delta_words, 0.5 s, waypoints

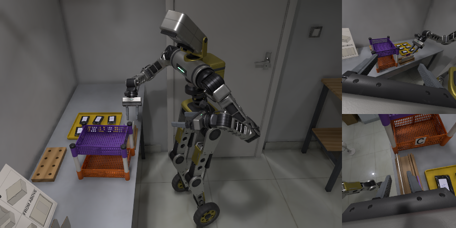R -234 935 1339, 2 76 -65, -100 0 -4, 42. L 41 726 1030, -84 27 47, 51 14 85, 110. Base. Camera 1070, 0 56 83, 100 1 0

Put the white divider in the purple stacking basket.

R right 1 down 71 near 32 tipaway 0 close 11 L right 0 B500500500
